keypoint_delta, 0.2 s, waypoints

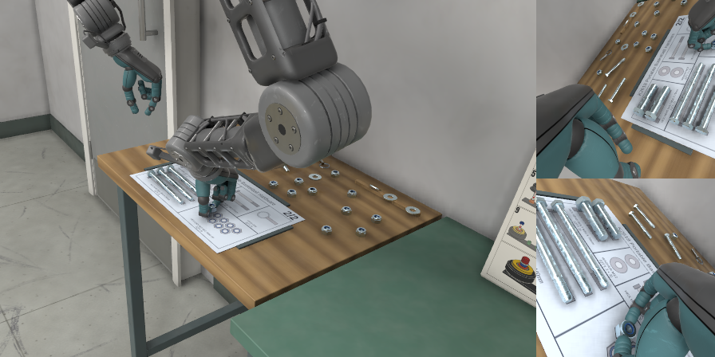R -81 568 937, 0 100 -1, 37 1 93, 8, tips 18 31 107, 18 62 108, 6 45 63, -10 43 56. L -265 439 1163, -10 100 0, -99 -10 -6, 4, tips 15 -33 124, 16 -61 126, 6 -44 74, -10 -40 66. Base. Camera 568, 3 46 89, 100 -5 0

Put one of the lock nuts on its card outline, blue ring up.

R501494500496500493502500507t499494500i499506499m500500502r500500501 Lt500500500i500501500m500500500r500499499 B500500500
